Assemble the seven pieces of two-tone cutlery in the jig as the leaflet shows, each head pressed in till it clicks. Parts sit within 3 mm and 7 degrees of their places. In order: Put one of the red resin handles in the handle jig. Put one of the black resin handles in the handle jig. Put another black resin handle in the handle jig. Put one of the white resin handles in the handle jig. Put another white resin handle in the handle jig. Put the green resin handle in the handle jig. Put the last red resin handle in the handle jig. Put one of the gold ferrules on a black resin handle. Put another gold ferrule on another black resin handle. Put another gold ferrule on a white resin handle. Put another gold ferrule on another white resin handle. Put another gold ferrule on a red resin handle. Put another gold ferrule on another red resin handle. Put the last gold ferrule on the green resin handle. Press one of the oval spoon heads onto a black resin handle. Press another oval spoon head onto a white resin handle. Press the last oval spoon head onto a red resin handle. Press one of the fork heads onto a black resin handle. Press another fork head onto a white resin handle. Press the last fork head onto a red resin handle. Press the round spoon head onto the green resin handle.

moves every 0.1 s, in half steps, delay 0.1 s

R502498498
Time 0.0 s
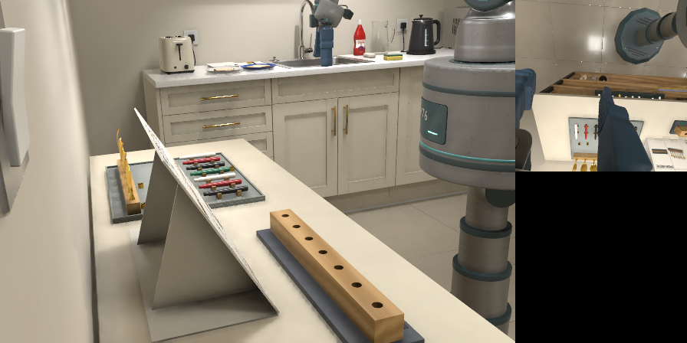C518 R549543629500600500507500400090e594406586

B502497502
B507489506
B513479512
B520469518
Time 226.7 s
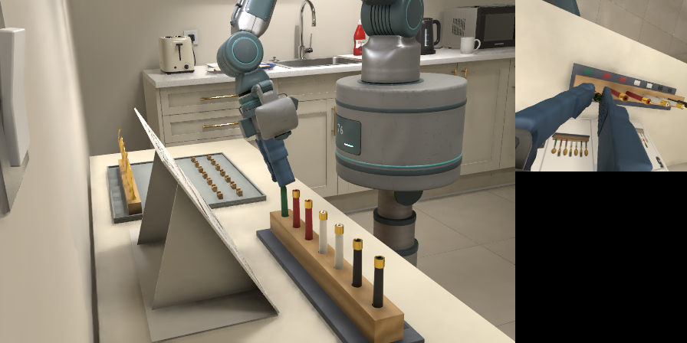C518 R509583483532593484523476406012e531448537

R502498501508500486500
hold
R503498503501500498500
hold
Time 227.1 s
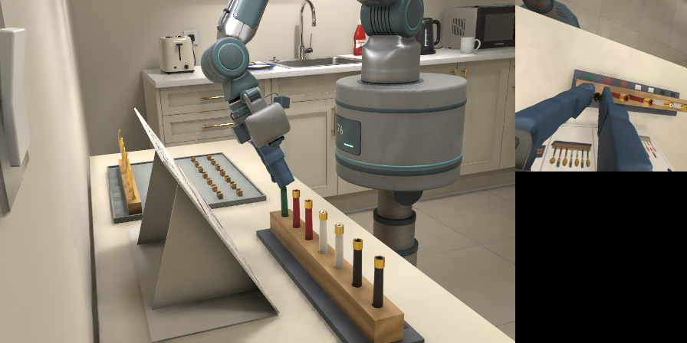C518 R509583483541591490520480404012e528453535

hold
hold
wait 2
R501500502
R503504503
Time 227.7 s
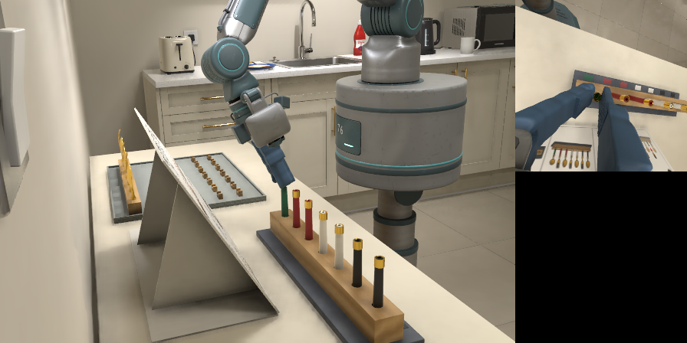C518 R510583484541591490520480404012e528453535

R503506503
R501506502
hold
R501500502
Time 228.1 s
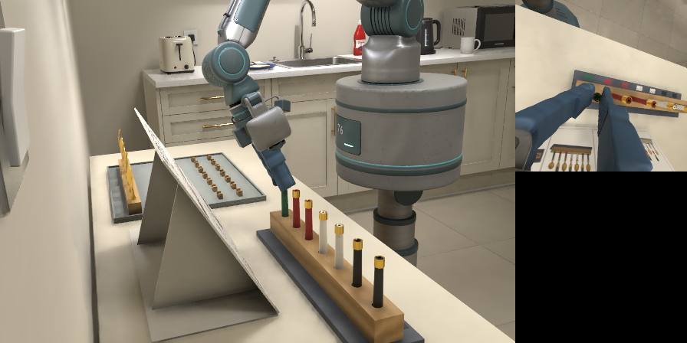C518 R510585484541591490520480404012e527454535

hold
hold
R501496502
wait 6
R501498502500500500514
R501498502500500500510
hold
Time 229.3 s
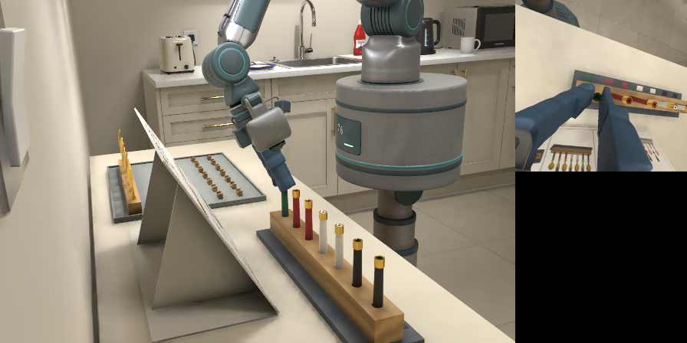C518 R510585484541591490520480404012e527454535

hold
hold
hold
R501490502
R502478501
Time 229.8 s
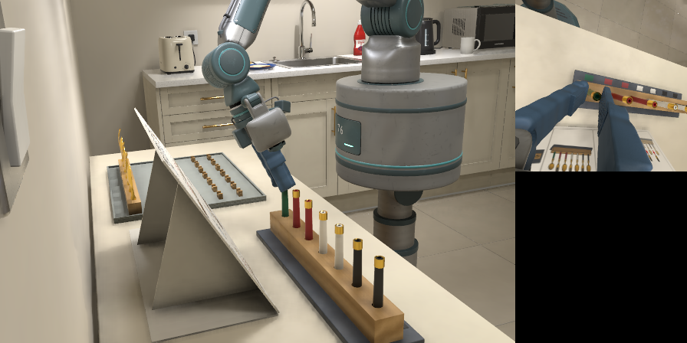C518 R510585484541591490520480404022e527454535

R498468506
R495468517
R484476539498496499500
R470484564498490501500
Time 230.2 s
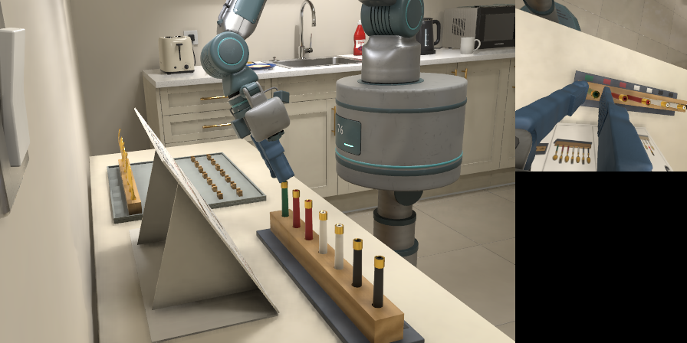C518 R509580485541591490520480404022e528450537

R460490580494482505500
R459494583492474506500
R463496573491472507500
R468498560492472507500
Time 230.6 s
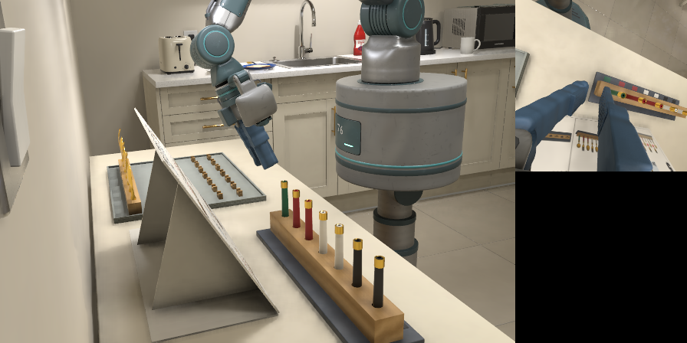C518 R501578500540591491533477409022e525447545

R469498549494472508500
R470498545493474508500
R472498541493474507500
R472498537494474508500
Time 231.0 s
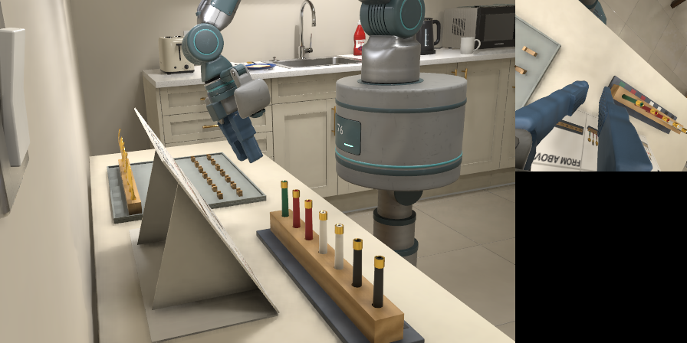C518 R494578512536593493552473419022e522445551

R472498534494476508500
R471498531495476506500
R473498529496476507500
R475498526495478507500
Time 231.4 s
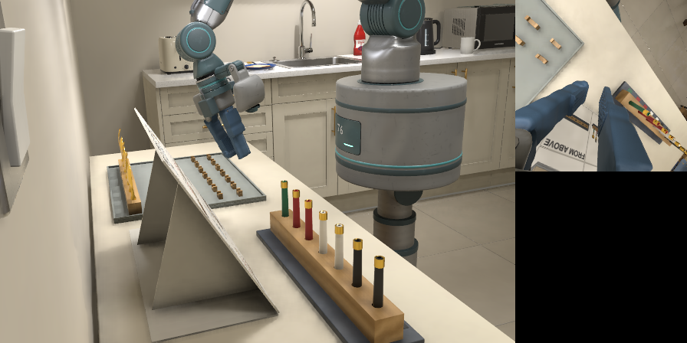C518 R487578519533594495568472432022e520445555

R473498524495478507500
R472498523495478506500
R470498520496478508500
R468498520495476508500
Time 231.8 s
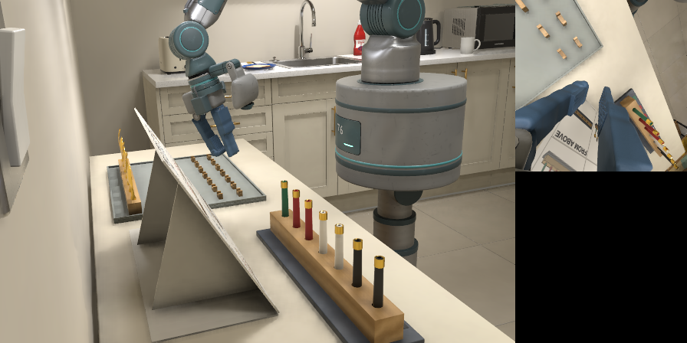C518 R481578524529596496580474446022e518445557

R470498520495476507500
R469498518495478507500
R469496514495478509500
R467496513497476508500
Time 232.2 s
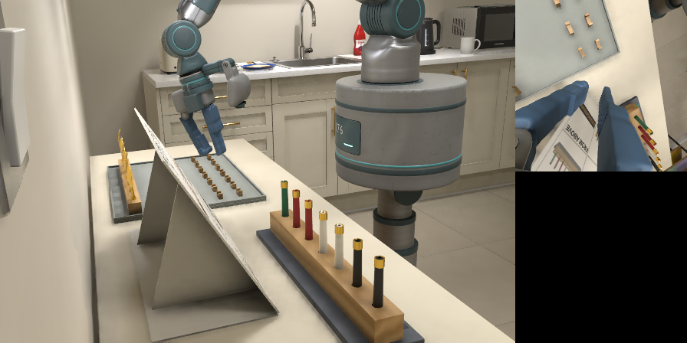C518 R474578528525597497589476462022e516446559

R466498512496476508500
R466500510496478507500
R465498509498476509500
R463498508498476509500
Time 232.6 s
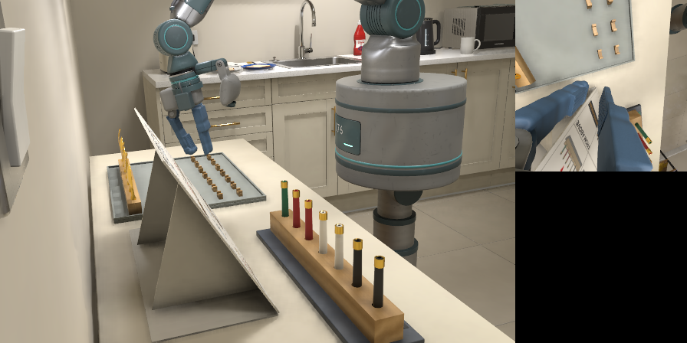C518 R466578530520598498596481479022e514447561

R461498506497476509500
R460498507497476510500
R456498503497474512500
R448498501498470512500
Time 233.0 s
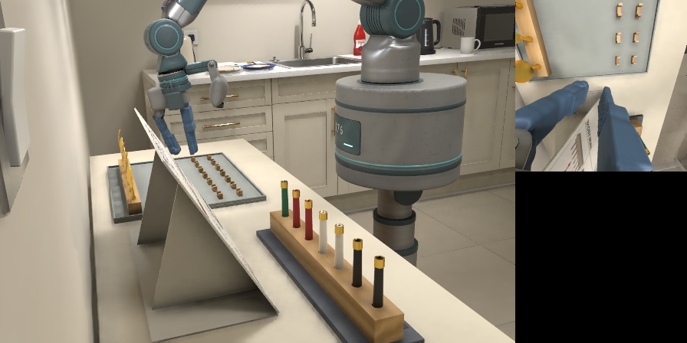C518 R457578531513599500599487498022e513449561

R436498502498468512500
R428498501499470514500
R425500502498474514500
R424500500497484512500
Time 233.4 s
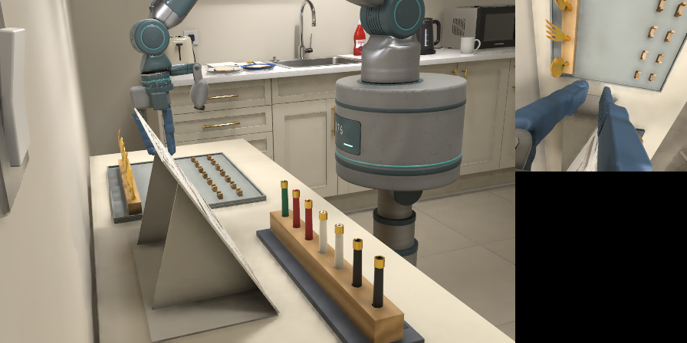C518 R443578532505600500598495521022e509454561

R432502500500494506500
R446502501501498502500
R462504501
R477504501
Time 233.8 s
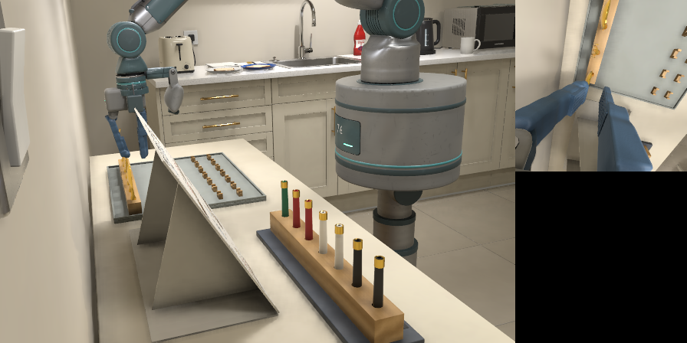C518 R428579531500600500596500529022e503463562

R489502501
R498500501499500502500
hold
hold
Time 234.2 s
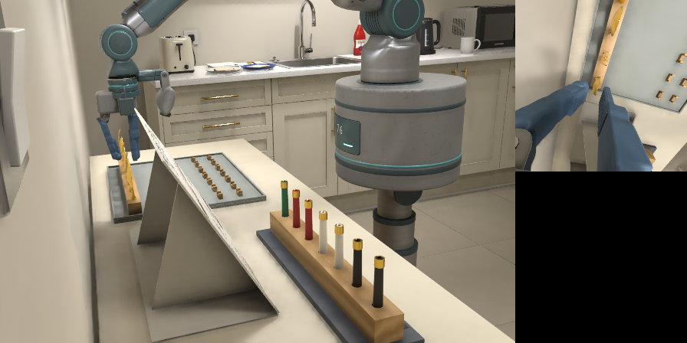C518 R425580532500600500596500529022e502467562

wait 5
R502496499
hold
hold
hold
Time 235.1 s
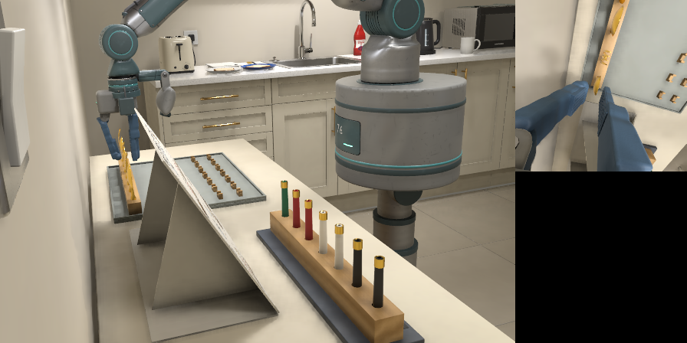C518 R425580531499600500596501529022e502467562

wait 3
R502514501
R502532501
R498552501
R496560501
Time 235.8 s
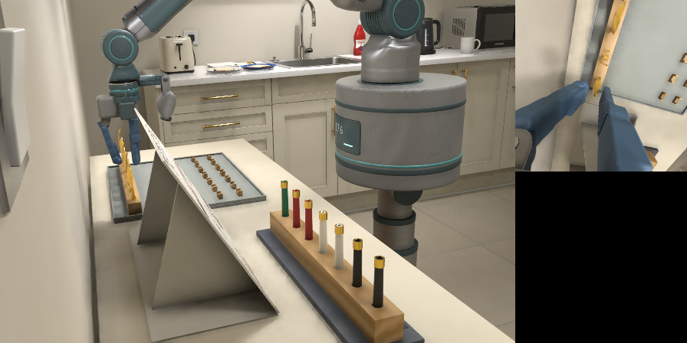C518 R425584531500600500596500529022e501469561

R498552501
R498532499
R500514500
hold
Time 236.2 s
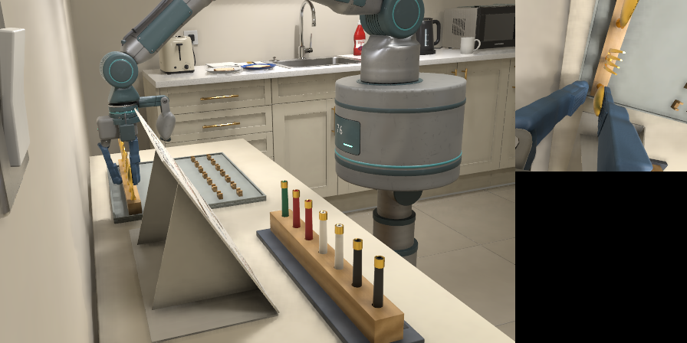C518 R423595531500600500596500529022e498478560

hold
hold
R502496501499500502478
hold
hold
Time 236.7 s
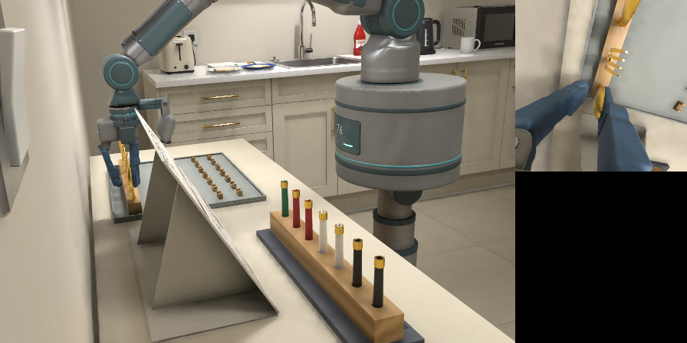C518 R423595531499600500596501529022e498477560

R503498503
hold
hold
R502490501
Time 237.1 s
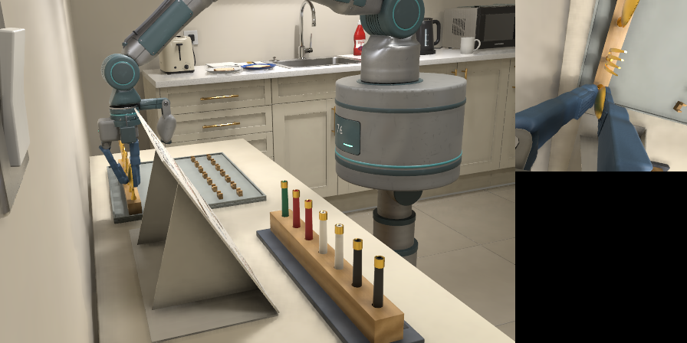C518 R423595531499600500596501529008e498477560

R502476501
R502464501
R502460501
R502468501
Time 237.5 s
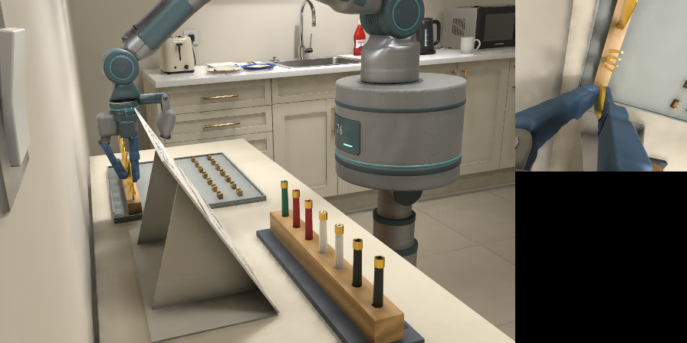C518 R423591531499600500596501529008e499474561

hold
hold
hold
hold
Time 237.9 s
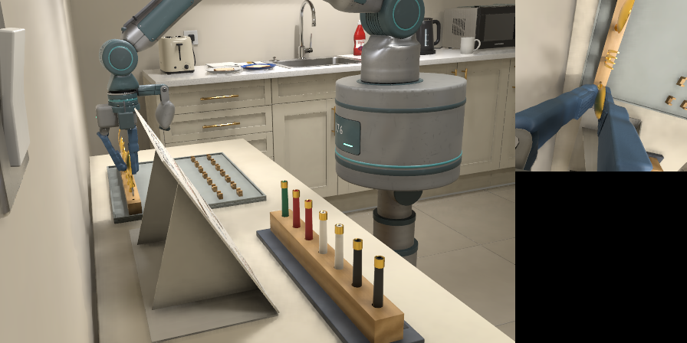C518 R423588531499600500596501529008e500472561

R518490503501500498500
R539480503501502496500
R564468503502502492500
R585460502503502488500
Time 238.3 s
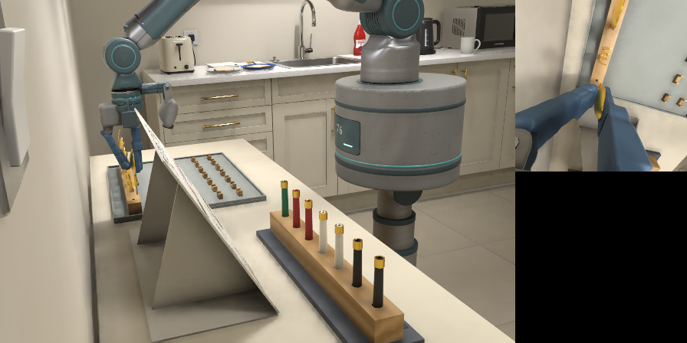C518 R427586531500600500596500529008e501468561

R599456504506504485500
R603454503508504486500
R601454501508504486500
R600456498508504486500
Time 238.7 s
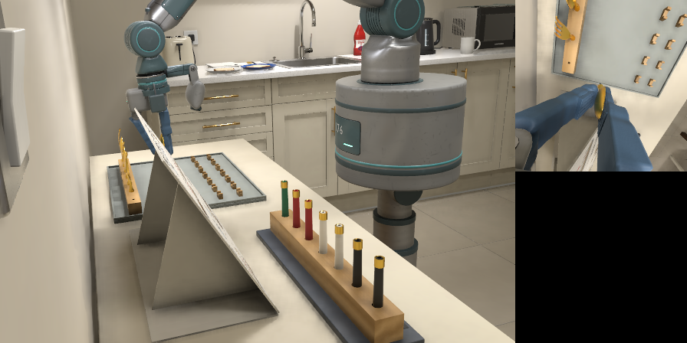C518 R447578531508600504596491526008e510454560

R600458491507504487500
R600458482509502490500
R593462474508500492500
R582468467506500493500
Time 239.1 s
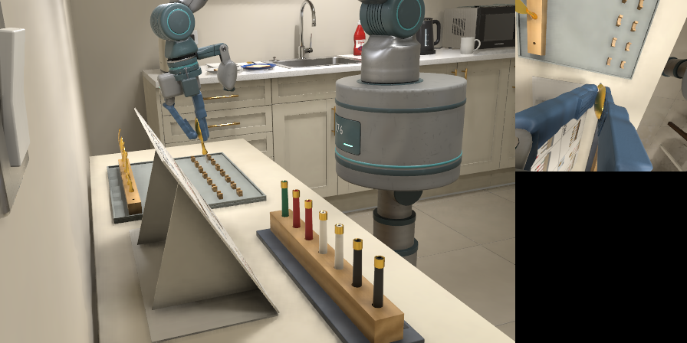C518 R468569529516598509596483523008e520442558

R574474459506498493500
R570476451505496495500
R564480442505496497500
R558484437504496499500
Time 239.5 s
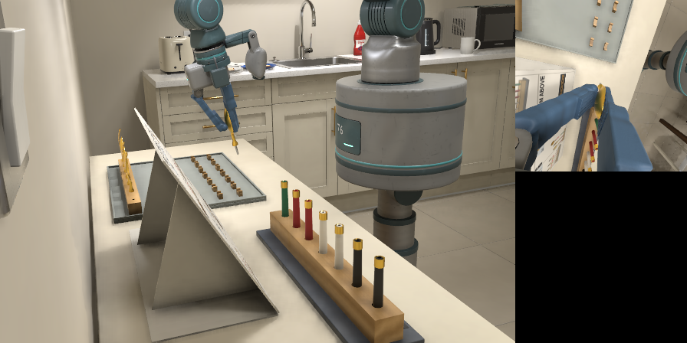C518 R485563520519597514595478523008e530437553

R553488429504496501500
R549490422501496502500
R546494413501496504500
R542496408498496506500
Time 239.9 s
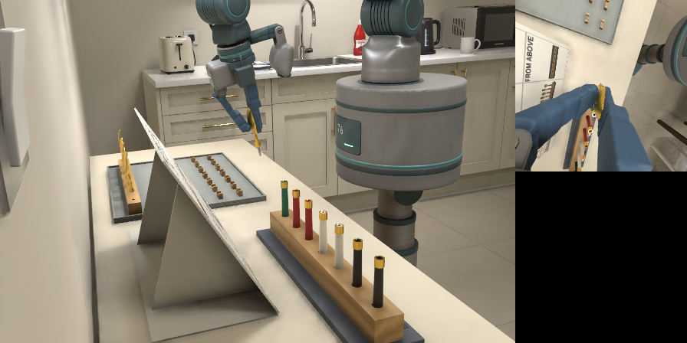C518 R496561504517597518594478525008e537437544

R542498404498498506500
R541498402496498505500
R540498401496498507500
R539498403496500507500
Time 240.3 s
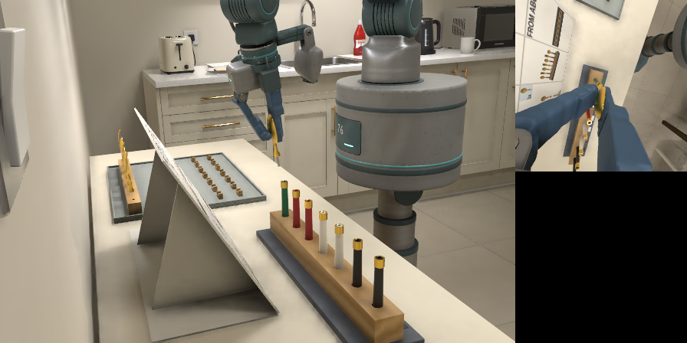C518 R505561482513597519595483528008e543442533

R540498402494500506500
R540498401492500506500
R540498401489500507500
R539498401489500507500
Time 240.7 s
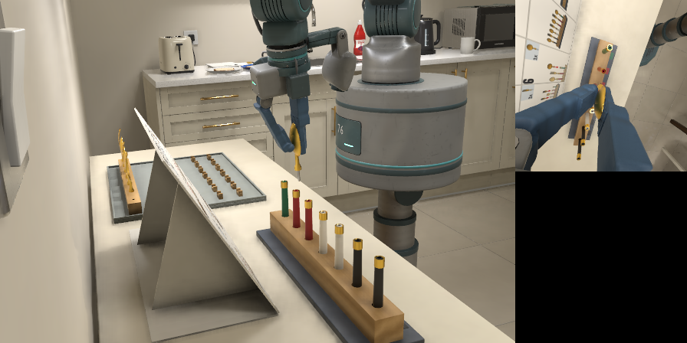C518 R514561460508598516595488528008e549449523

R542496400487500507500
R542498400487500507500
R539498401486498506500
R538498403486498506500
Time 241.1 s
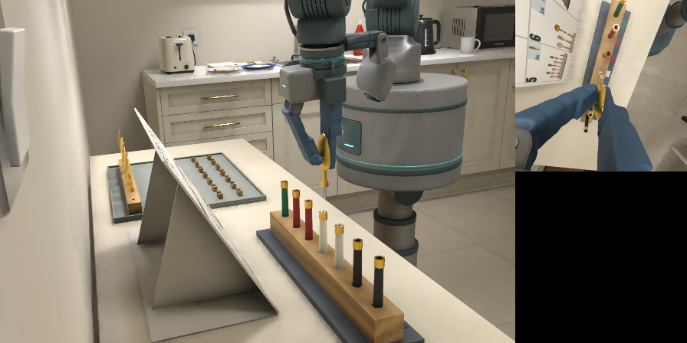C518 R523561438502600508596495529008e555458513

R536496413488498505500
R530498425491498503500
R523498442
R518498457
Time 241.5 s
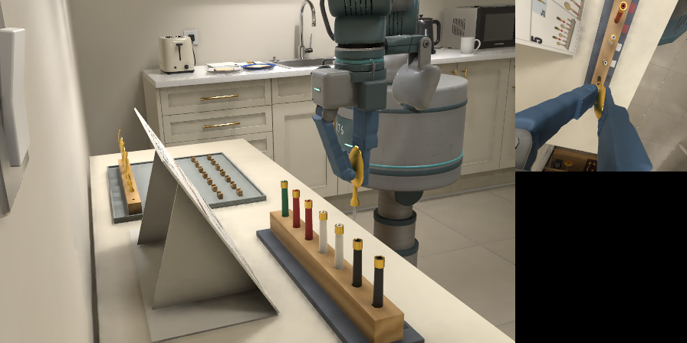C518 R531561418499600501595501531008e559471505

R513496473
R509496484
R504496495
hold
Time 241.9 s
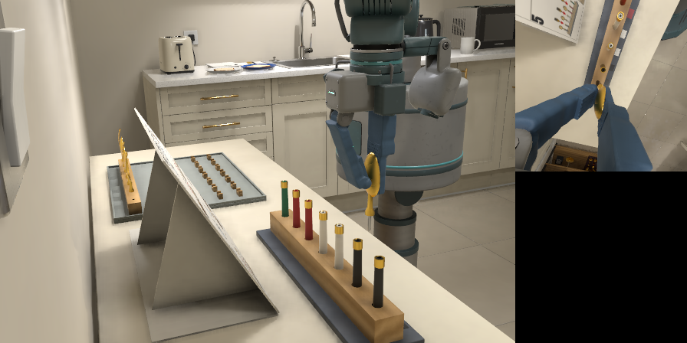C518 R534561410499600500595501531008e561483501

hold
R503498505
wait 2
R502496507
R501496509
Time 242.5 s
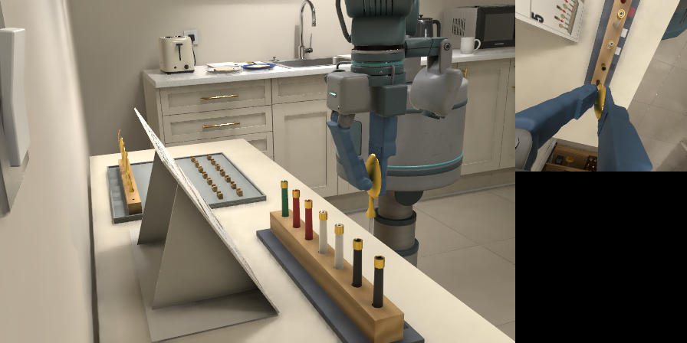C518 R534561410499600500595501531008e561484501

hold
R503496505
hold
hold
B500503500
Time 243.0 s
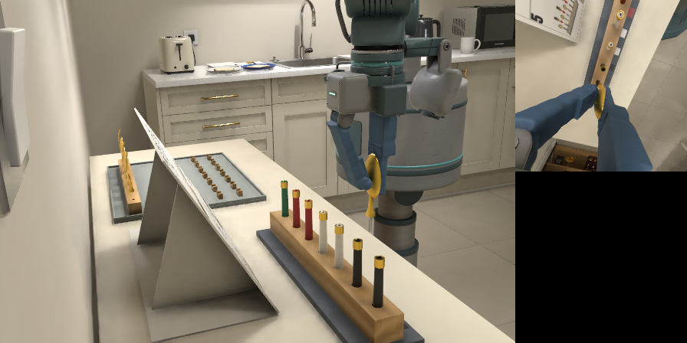C518 R534561410499600500595501531008e561483501

B501512501
B502520501
B502520501
B501511501
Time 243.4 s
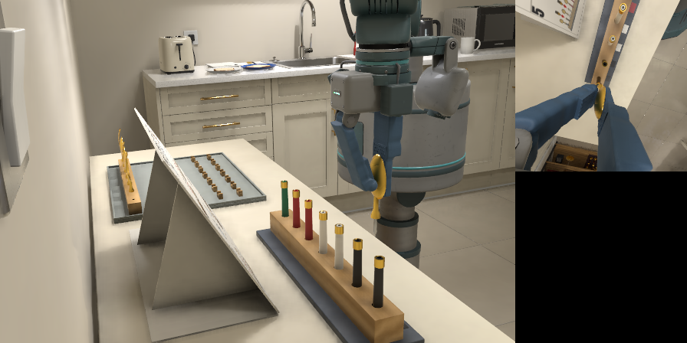C518 R535561406499600500595501531008e562483496

hold
hold
hold
hold
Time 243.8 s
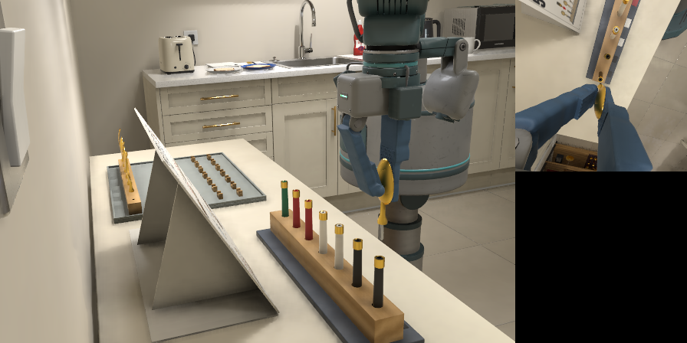C518 R536560403499600499595501531008e563482494

hold
hold
hold
R500502506
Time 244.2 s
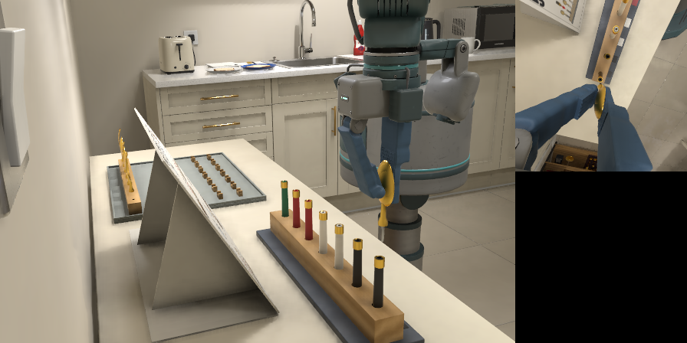C518 R536561403499600500595501531008e563483494

R500510506
R501514504
R501512504
R501506504
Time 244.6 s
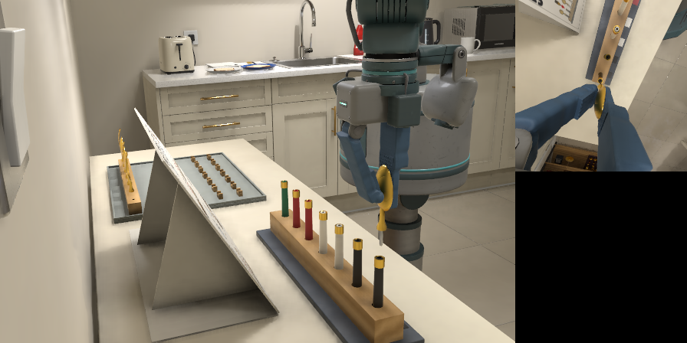C518 R536563403499600500595501531008e563484494

hold
hold
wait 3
R503504505
R501512504
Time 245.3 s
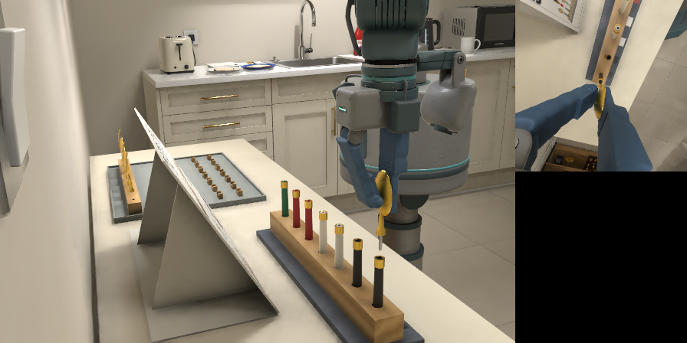C518 R535565403499600500595501531008e562484493

R501514504
R501510504
R503506505
R502506507
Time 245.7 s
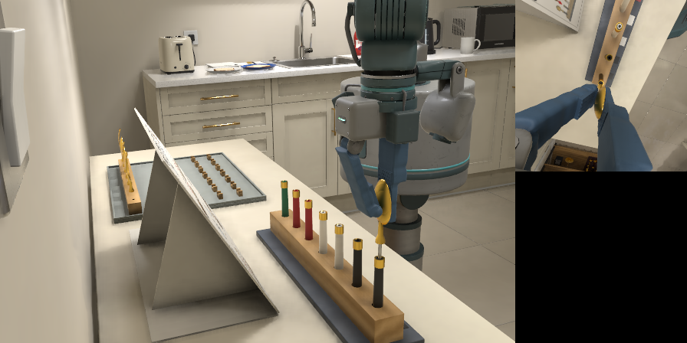C518 R535568403499600500595501531008e562486493

hold
hold
hold
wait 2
R503494503
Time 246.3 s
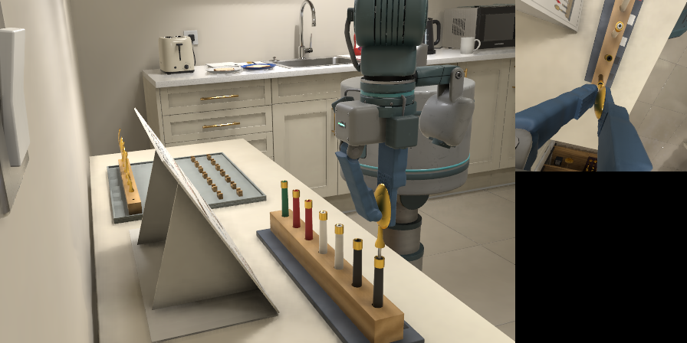C518 R535569403499600500595501531008e562486493

hold
hold
hold
R501506504
R501514504
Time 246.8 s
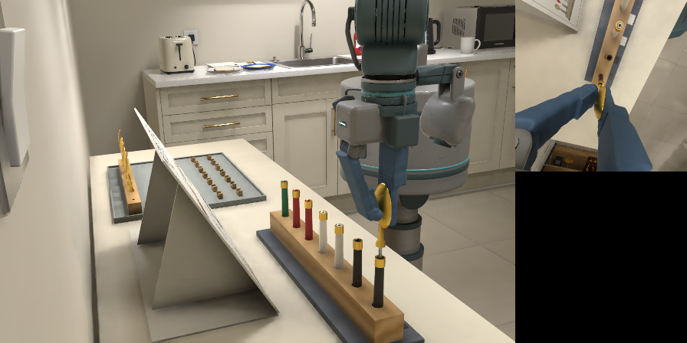C518 R535569403499600500595501531008e562486493

R501520504
R503526505
R503528505
R503530505
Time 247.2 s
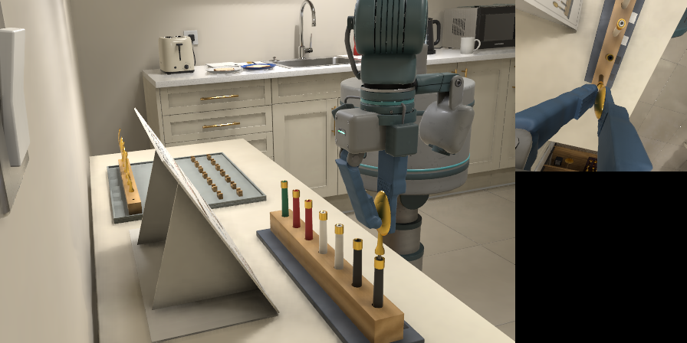C518 R535572403499600500595501531008e562488493

R503528505
R503516505
R502510507
R502504507
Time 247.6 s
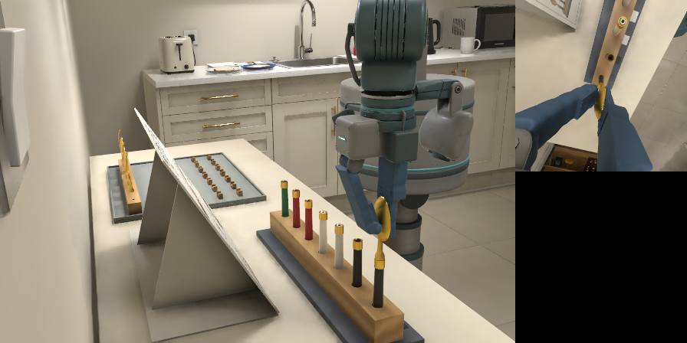C518 R535573403499600499595501531008e562490492

R503496505
R503490505
R503488505
hold
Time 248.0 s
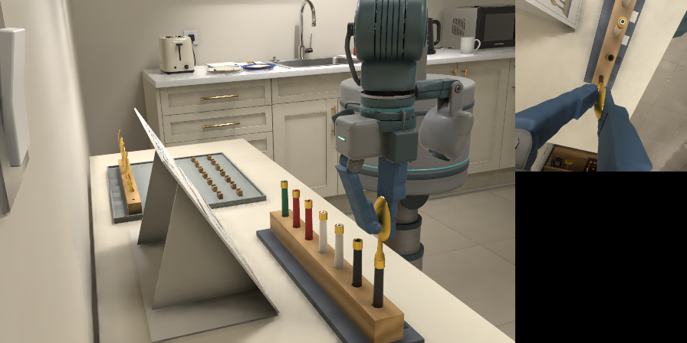C518 R535573403499600500595501531008e562489493

hold
hold
R502502507
R500506506
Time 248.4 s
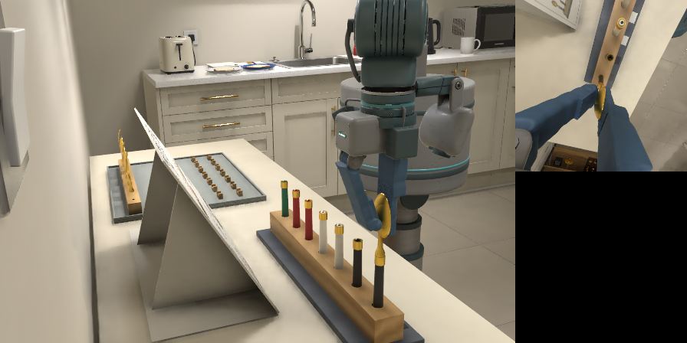C518 R535572403499600500595501531008e562488493

R500504506
hold
hold
R503498505500502500515
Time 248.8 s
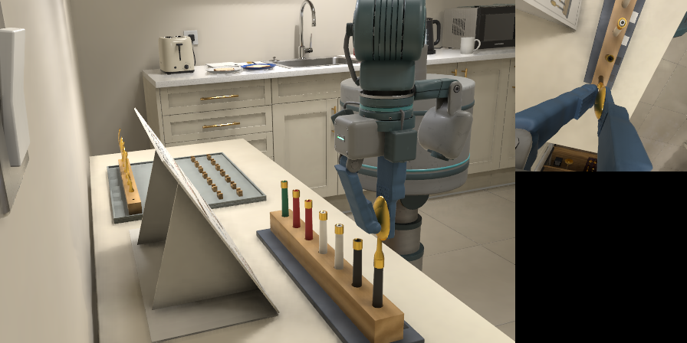C518 R535573403499600500595501531008e562488493

R503498505500502500514
hold
hold
hold
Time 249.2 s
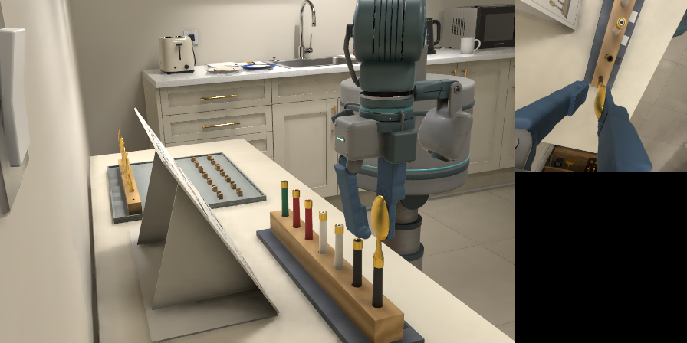C518 R535574403499600500595501530022e562488493

hold
R503490505
R506478506
R508458507
R508438507
R504432508
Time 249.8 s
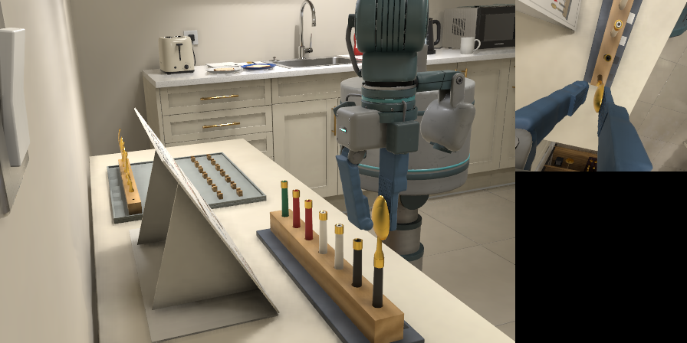C518 R536569403499600500595501530022e562484493

R500444513
R494462532503500499500
R487474561505500497500
R479484586509500497500
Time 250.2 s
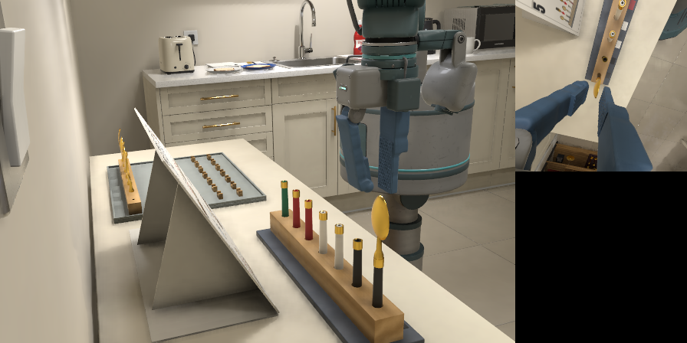C518 R536558406499600500595501530022e563475496

R474490603514498496500
R472494609516498495500
R470496610515498492500
R472496611515498492500
